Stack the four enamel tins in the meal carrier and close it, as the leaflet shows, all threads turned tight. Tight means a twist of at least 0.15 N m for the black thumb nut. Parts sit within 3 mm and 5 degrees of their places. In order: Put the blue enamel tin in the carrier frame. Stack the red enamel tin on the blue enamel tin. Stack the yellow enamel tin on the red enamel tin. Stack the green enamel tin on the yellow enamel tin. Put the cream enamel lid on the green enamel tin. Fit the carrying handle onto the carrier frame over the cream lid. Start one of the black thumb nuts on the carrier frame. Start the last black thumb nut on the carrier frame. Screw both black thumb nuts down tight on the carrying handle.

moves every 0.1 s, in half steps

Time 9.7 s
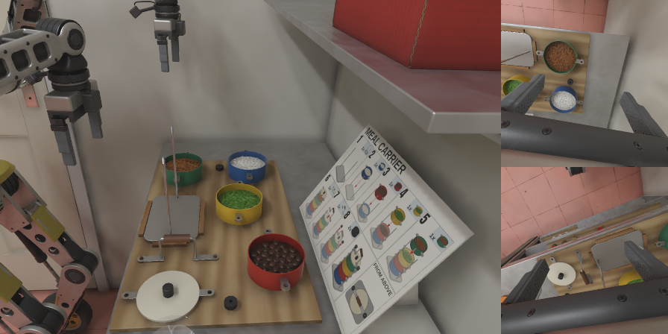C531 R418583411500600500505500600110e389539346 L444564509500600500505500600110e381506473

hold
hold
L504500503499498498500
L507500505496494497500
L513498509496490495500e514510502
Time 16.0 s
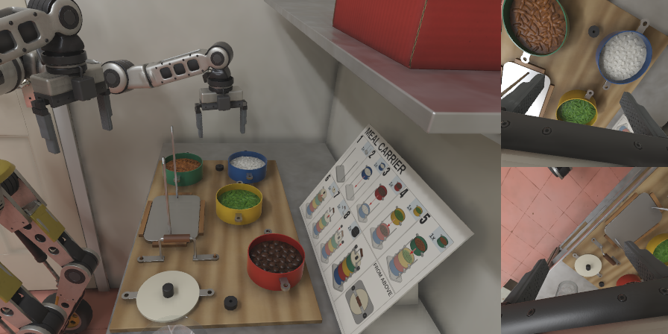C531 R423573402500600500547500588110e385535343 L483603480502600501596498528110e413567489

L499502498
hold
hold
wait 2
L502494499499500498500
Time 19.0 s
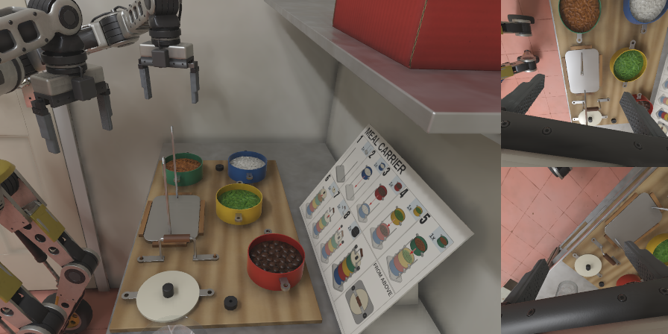C531 R423573402500600500547500588110e385535343 L454571456502600499598498478110e411540509

L487508504503500505500e499496503
hold
hold
hold
B500500498
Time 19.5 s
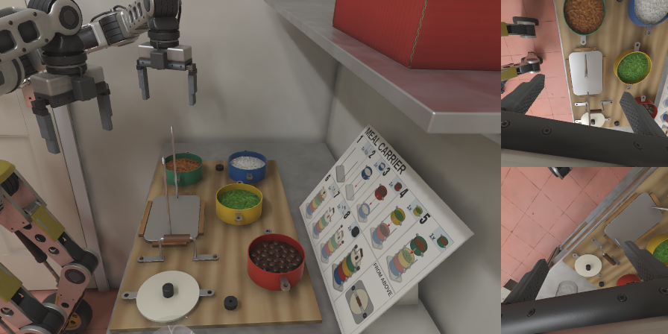C531 R423573402500600500547500588110e385535343 L453571456500600500598500479110e410539510

B501500491
B502500480
R499500498 B503500468
L501500497 B504500458
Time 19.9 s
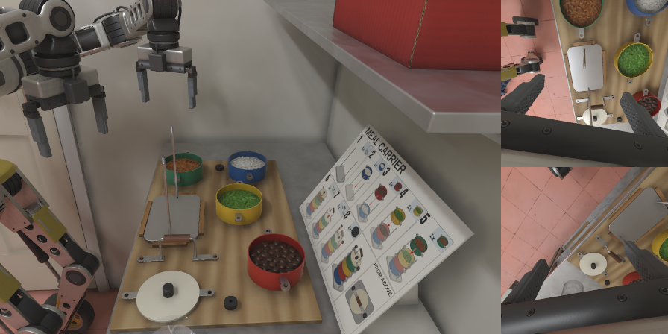C531 R421573397500600500551500586110e380535340 L454571449500600500596500473110e414539505

R499500498 B506500448
R499500498 L499500498500502500500 B507500440
B507499433
R499500498 L499500498 B507499428
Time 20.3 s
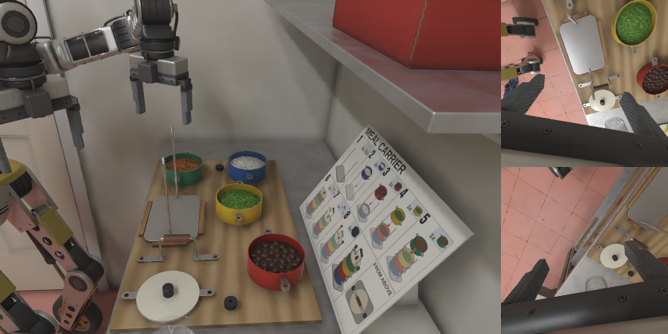C531 R413573381500600500566500576110e363535331 L455571426500600500590500456110e426539488

B508499423
B508500421
B508500420
L500500500 B508499421
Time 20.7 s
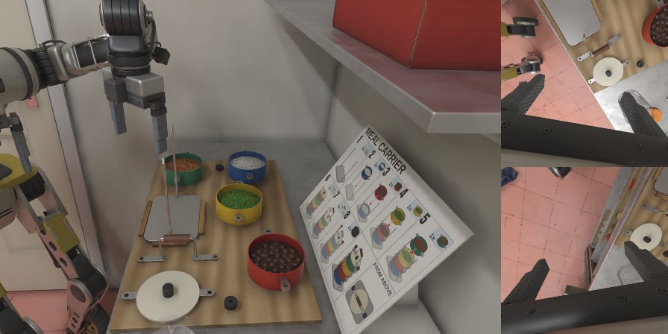C531 R399573361500600500581500558110e339535325 L450571396500600500577500436110e436539463

B508499424
B507499429
B507500434
B506500441
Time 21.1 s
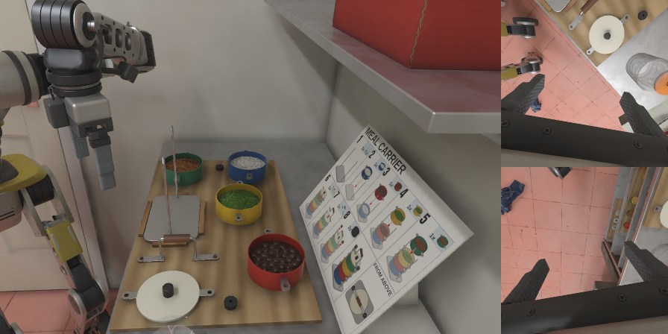C531 R381573347500600500592500539110e315535324 L439571369500600500562500421110e440539438

B505500450
L501500502 B504500460
R501500502 B503500470
B502500481
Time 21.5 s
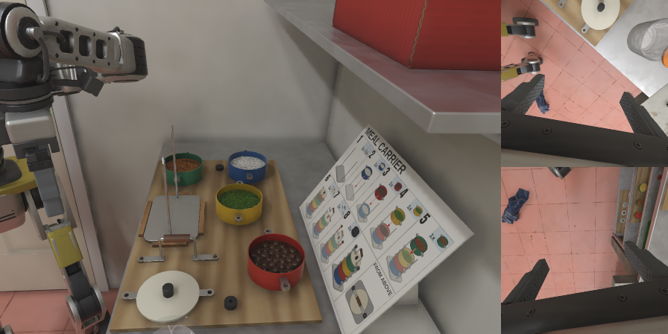C531 R370573340500600500596500527110e301535326 L430571355500600500551500414110e440539423

R503500501 L501500502 B502500493
L502500504500498500500 B509500499
L503500501 B523500501
B539500500
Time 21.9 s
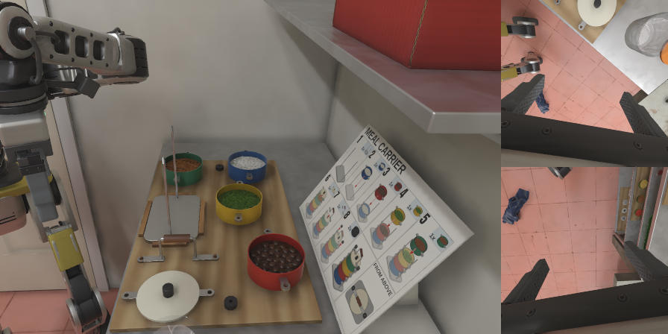C531 R372572337500600499597500526110e303535324 L432571352500600500551499414110e442539419

B550500500
B555500500
B554500500
B546500500
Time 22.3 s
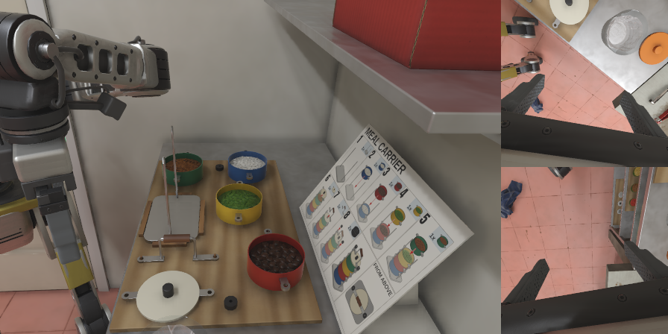C531 R387573320500600500597500526110e318535307 L447571334500600500551500414110e457539402

B534500500
R497498504500500500500 B518500500
B504500502
B498500508
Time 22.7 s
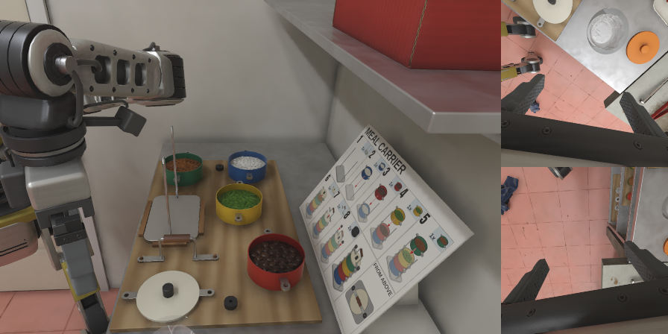C531 R393573312500600500596500526110e324535299 L453572327500600500551500414110e463539394

B499500516
B502500525
R504502498 L504502500 B503500534
B503500542
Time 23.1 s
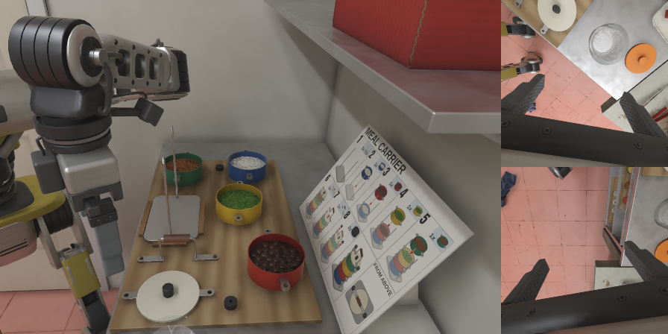C531 R400573315500600500594500533110e332535297 L459571333500600500557500418110e464539402

B503500548
B504500555
R502500499 B505500561
R503500501 L501500502 B505500567
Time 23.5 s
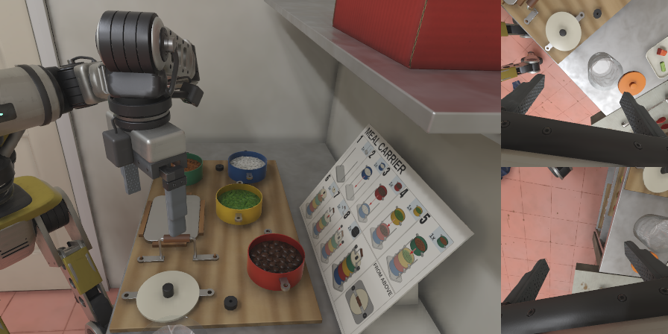C531 R417573322500600500588500548110e353535293 L472571350500600500569500428110e466539418

B505500572
B505500576
B505501579
B505501581
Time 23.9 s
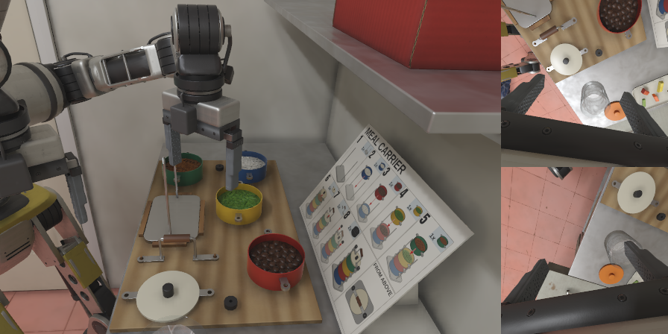C531 R438573336500600500575500566110e382535294 L485571375500600500584500445110e464539441

L501500502 B506501583
B506500584
B506500584
B505500582
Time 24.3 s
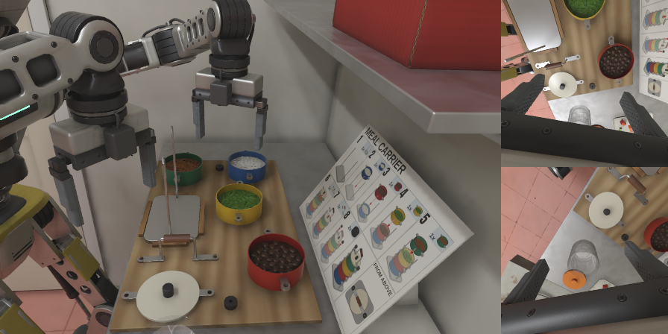C531 R457573356500600500556500583110e413535302 L493571407500600500595500468110e456539465

B505501580
B505501578
B505500575
B505500570
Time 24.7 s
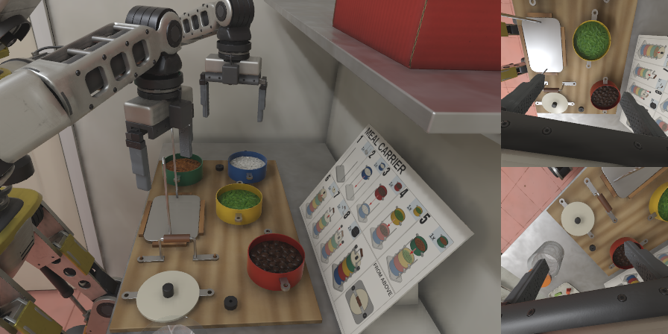C531 R468573377500600500538500593110e440535316 L493571434500600500599500488110e443539485

B505500564
B504500559
B503500553
L499500498 B503500546
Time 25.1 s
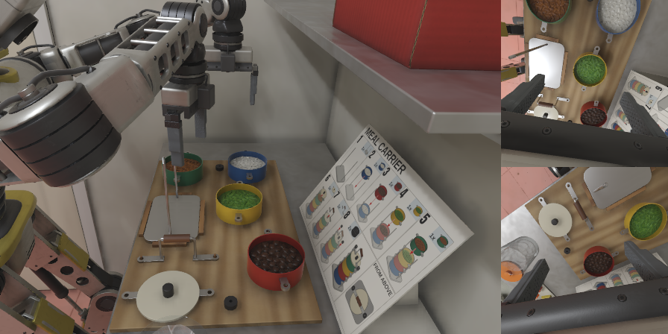C531 R475573399500600500518500598110e457535331 L488571459500600500600500509110e431539498

B503500538
R499500498 L501500497 B502500530
B501500522
B501500514
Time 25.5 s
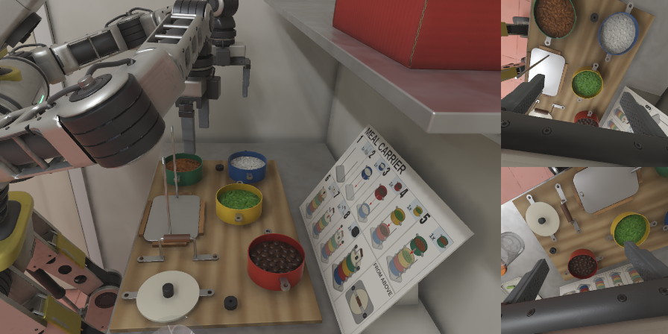C531 R476573408500600500509500600110e465535340 L484571470500600500598500518110e423539503

R501500497 L501500497
hold
hold
hold
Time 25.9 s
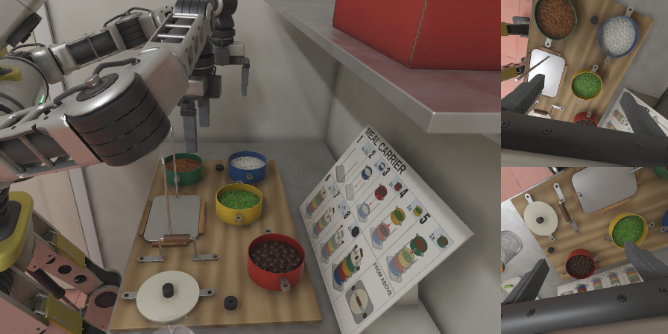C531 R477573410500600500508500600110e466535341 L483571471500600500598500519110e423539504

hold
hold
hold
R508512498500508500500 L501524506e494500510
R516524497500516500488 L503550516500502500488e492510520
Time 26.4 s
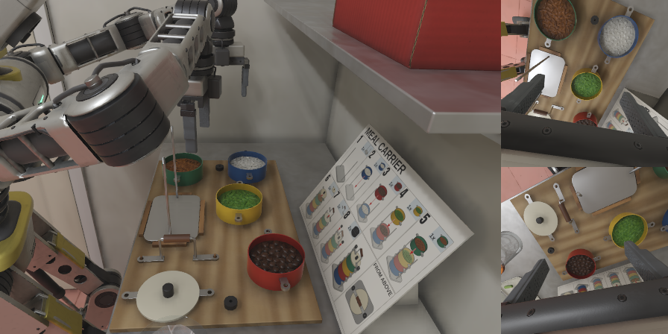C531 R477574410500600500510500600110e466536341 L483573472500600500598500519110e422539504

R532532493500526500500 L506570531e491526528
R545536492500532500460 L507580541500504500460e490540534
R552542488500536500467 L508590549500504500467e488548535
R555544489500536500462 L508594554500504500463e491544528
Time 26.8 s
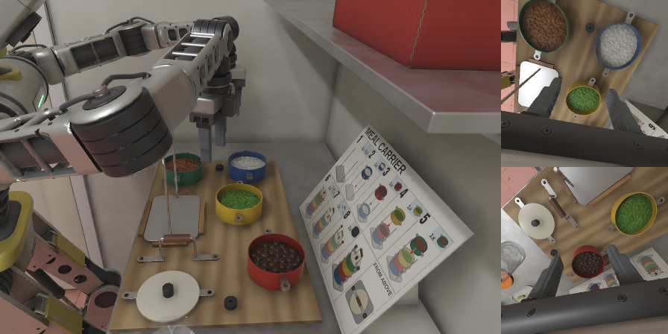C531 R484580408500600500528500596065e467539340 L484587478500600500599500517065e420547511

R557546488500536500500 L508594554
R557546488502536499484 L507592552500504500484
R557548488500536500500 L509590551
R557548488499536498500 L509584547500504500500
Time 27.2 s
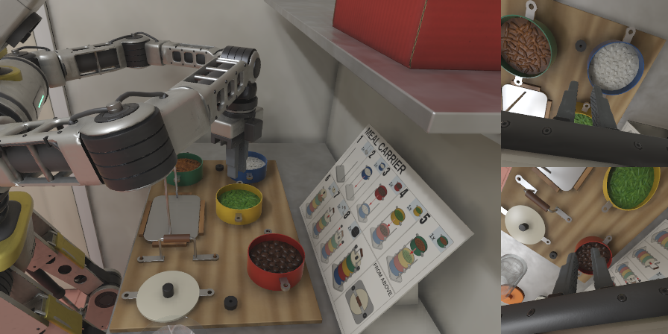C531 R498591405499600500556500583020e469544340 L486610491500600500599500514020e419557515

R555548489499536498500 L506572535
R555548489502536499500 L502558523
R557548488502536499500 L503534510
R557548488500536500500 L501512502
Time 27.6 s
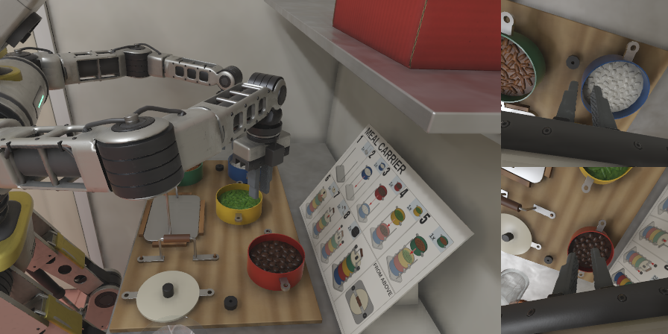C531 R510602403500600500576500565020e470548342 L487623497500600500599500513020e418563516

R555548489499536498500
R557548488499536498500
R557546488500534500500
R555544489500536500500
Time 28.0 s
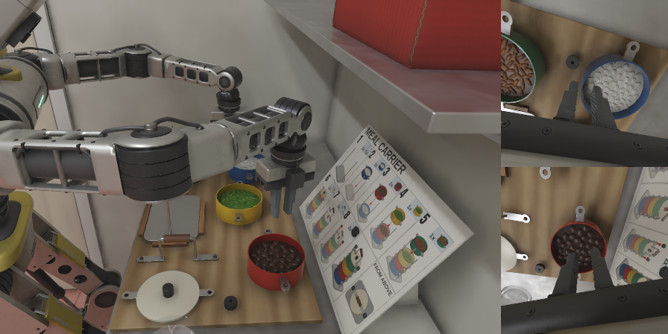C531 R521611401500600500589500545020e473554348 L487623496500600500599500513020e418563516

R553542490499536498500
R548540490499534498500
R536534492502528499500
R522526496502520499500
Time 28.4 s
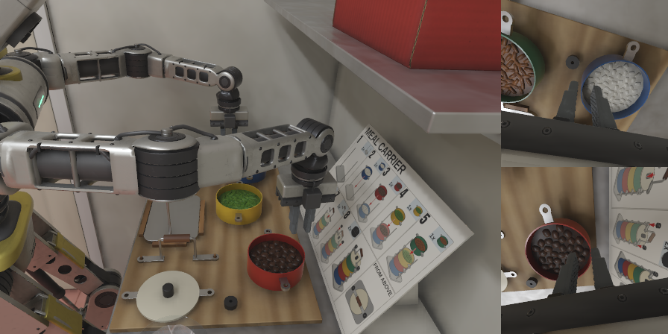C531 R532621398499600500598501519020e474559356 L487623496500600500599500513020e418563516

R511514499499510498500
R504504500499504498500
hold
hold
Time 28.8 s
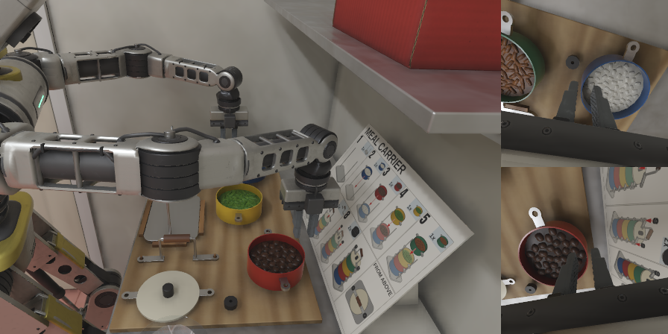C531 R534623398500600500599500514020e475560357 L487622496500600500599500513020e418563516

L502516490
L503534483
L502544481e506518490
L502544486e505516491
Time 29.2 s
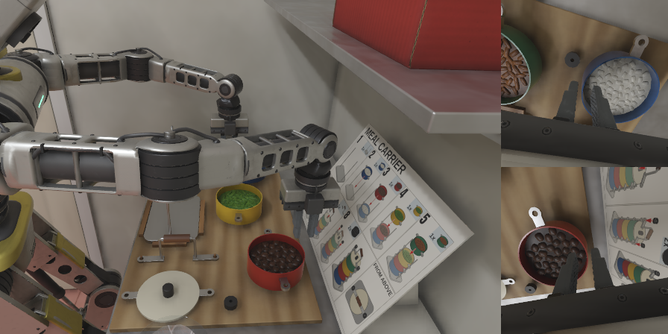C531 R534623398500600500599500514020e475560357 L488627494500600500599500513020e419566515

L500540491e504514494
L501532497
L501518502
hold
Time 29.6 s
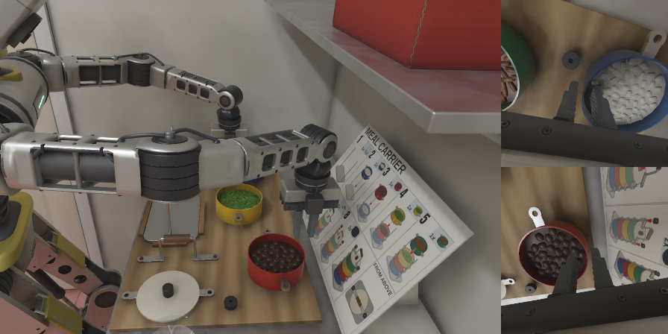C531 R534623398500600500599500514020e475560357 L488635492500600500599500513020e420569514

hold
L500500500499500498480
hold
L500500500500500500500
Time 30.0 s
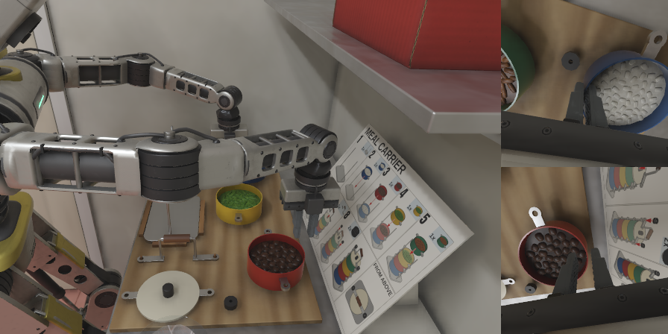C531 R534622398500600500599500514020e475560357 L488635493500600500599500513004e419569514

hold
hold
hold
L499474489
L495448476
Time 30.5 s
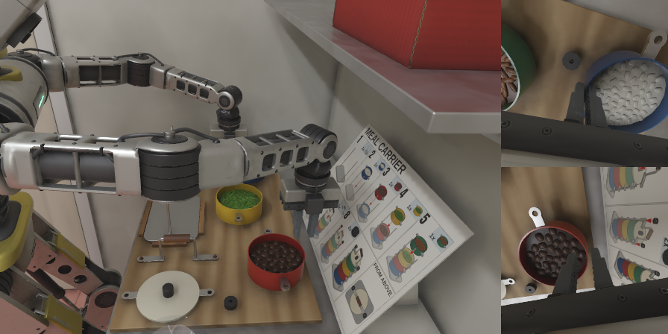C531 R534623398500600500599500514020e475560357 L487634492499600500599501513004e420568514

L492424455
L487416440
L481414429
L478418426e505456491
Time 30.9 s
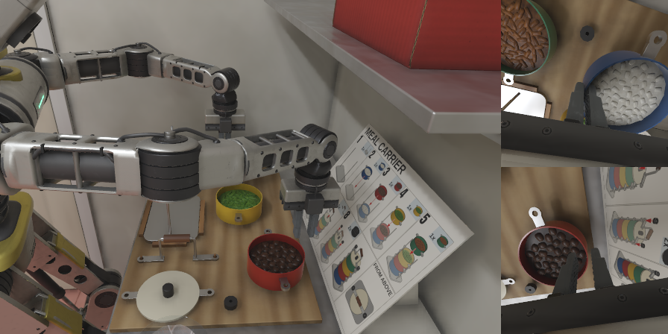C531 R534623398500600500599500514020e475560357 L484617480499600500599501513004e420561513

L473422426e506458488
L469424426e505456487
L464426429
L460426430
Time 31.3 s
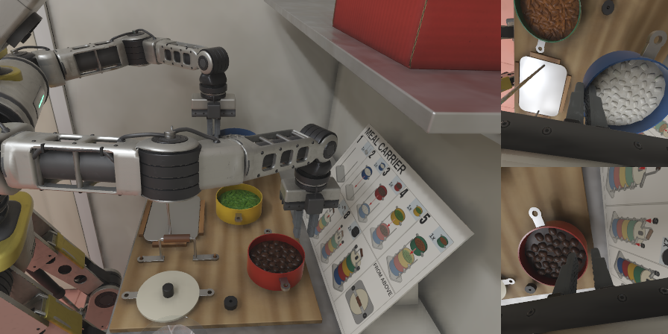C531 R534622398500600500599500514020e475560357 L478601465500600500599500513004e422552510

L457428434
L454428438
L451432439
L447434441
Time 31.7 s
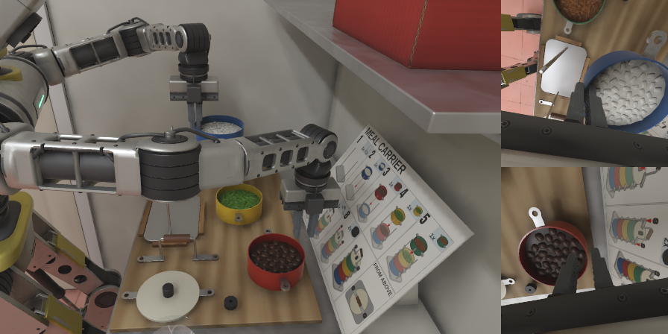C531 R534623398500600500599500514020e475560357 L469588453500600500599500513004e423544506

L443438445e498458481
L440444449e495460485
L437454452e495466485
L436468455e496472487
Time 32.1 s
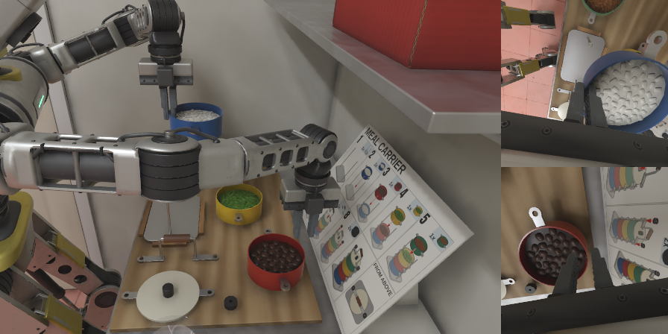C531 R534623398500600500599500514020e475560357 L455575440500600500599500513004e422536502

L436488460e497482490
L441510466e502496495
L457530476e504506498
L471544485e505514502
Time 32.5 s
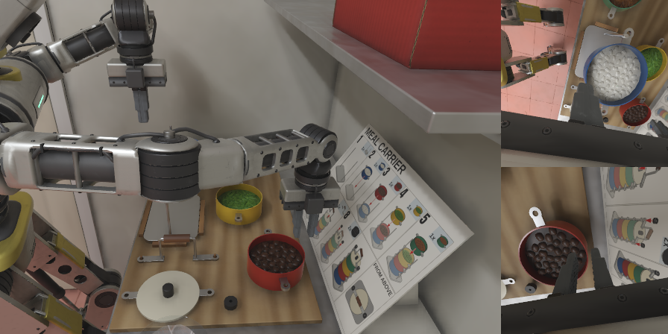C531 R533622398500600500599500514020e475560357 L443576433501600500599499513000e422534501

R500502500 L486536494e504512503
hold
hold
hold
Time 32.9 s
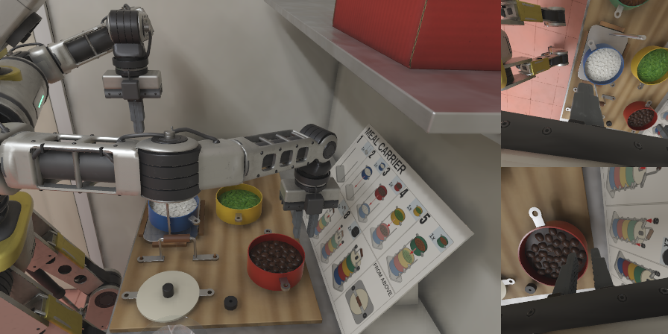C531 R533623398500600500599500514020e475560357 L441581432500600500599500513000e423536501

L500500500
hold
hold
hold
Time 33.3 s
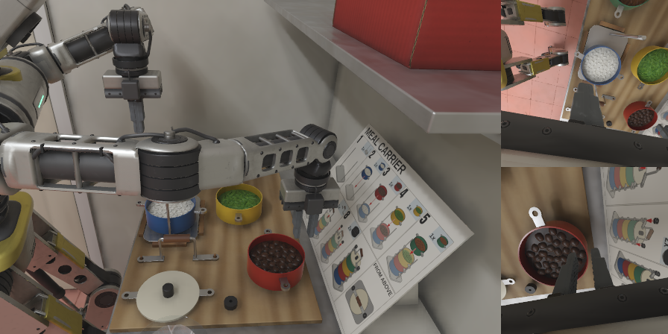C531 R533623398500600500599500514020e475560357 L441581432500600500599500513000e423536501

hold
hold
L499520498500496500510
L499544494500490500509
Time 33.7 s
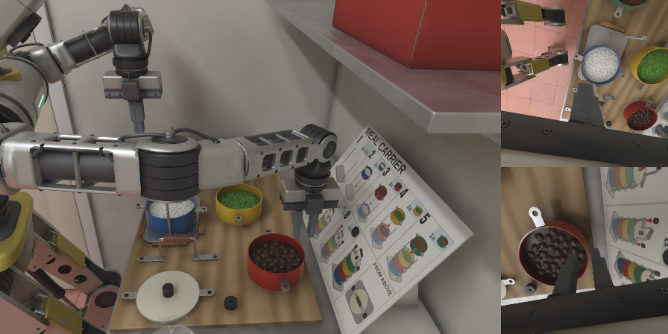C531 R533623398500600500599500514020e475560357 L441582432500600500599500514001e423537501

L500568491500486500500
L499584489500482500505
L498594487500480500500
L498594487500480500505
